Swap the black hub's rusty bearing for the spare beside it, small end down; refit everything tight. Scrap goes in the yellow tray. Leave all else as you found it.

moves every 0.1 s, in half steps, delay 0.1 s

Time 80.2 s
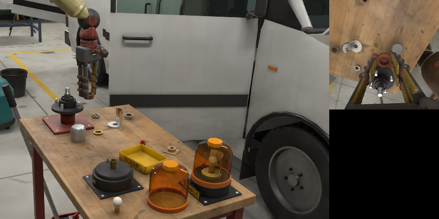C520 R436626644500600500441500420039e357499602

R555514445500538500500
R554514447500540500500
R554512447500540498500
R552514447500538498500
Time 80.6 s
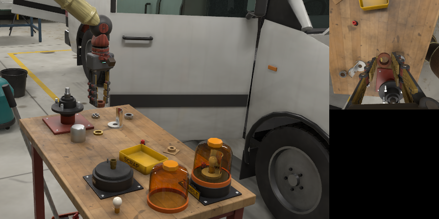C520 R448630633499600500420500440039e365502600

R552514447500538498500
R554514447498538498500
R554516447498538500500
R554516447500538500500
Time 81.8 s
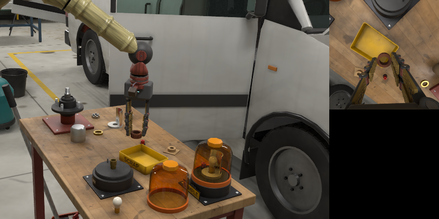C520 R486645598499600500402499519039e394521589

R533522467500516498500
R513512484498508498500
hold
hold
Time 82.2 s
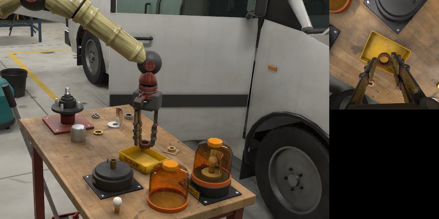C520 R493650592500600500404500529039e400528585

R498496502
R500500500
R498514500500498500500
R496528501500496500500
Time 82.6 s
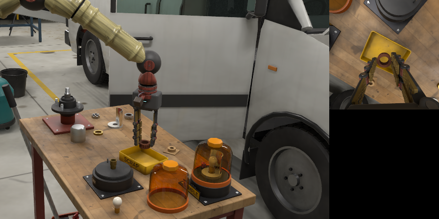C520 R493650592500600500404500529039e400528585

R494538501500496500500
R496538501
R496536501
R496534501
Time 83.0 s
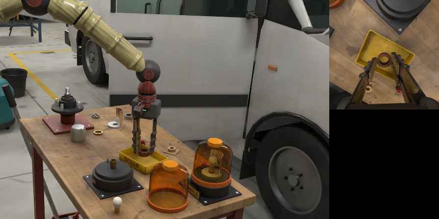C520 R492659593500600500404500527039e402532586

R498528500
R498522500500498500513
R498512500
hold
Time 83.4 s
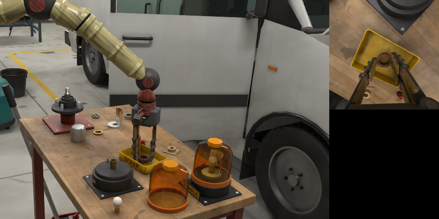C520 R492665593500600500404500526039e405535586

R498498500
hold
hold
hold
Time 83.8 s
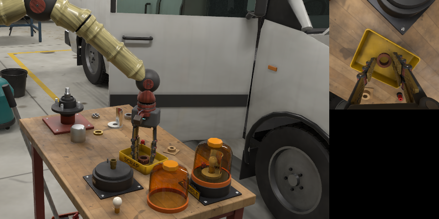C520 R492666593500600500404500526050e405536586

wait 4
R496496501
hold
hold
hold
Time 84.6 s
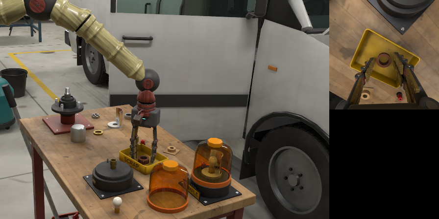C520 R492665593500600500404500526052e405536586

R498478500
R498456500
R498442502
R495442507
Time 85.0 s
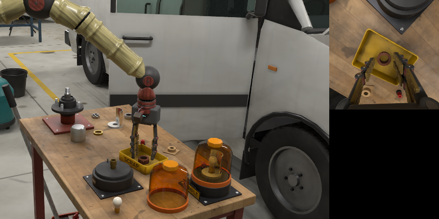C520 R492662593500600500404500526052e403533586

R492444529
R488448555
R482456580
R478464596
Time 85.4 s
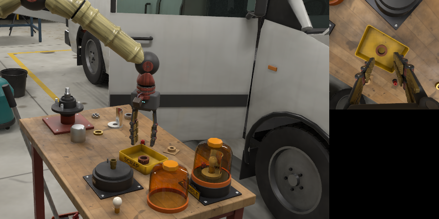C520 R491650599500600500404500526052e399528589

R477472602
R477476604502500500504
R475480601
R477482602
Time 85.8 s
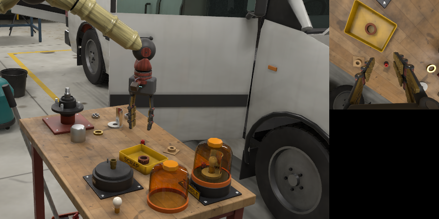C520 R487645620500600500404500526052e396525598

R477486604
R477490604
R477492604
R477494602
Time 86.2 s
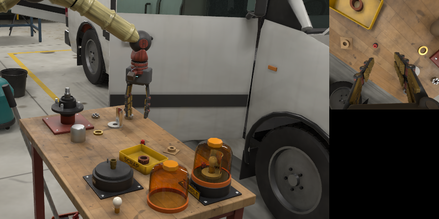C520 R482642643500600500404500526056e393525609

R477498602
R479502602
R479506602
R477510600
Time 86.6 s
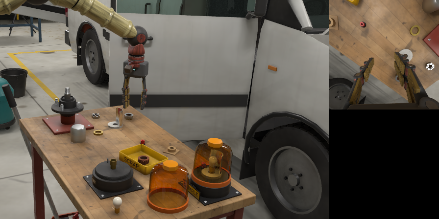C520 R478642665500600499404500526056e392529620

R475516599
R477522598
R481536588
R483546572
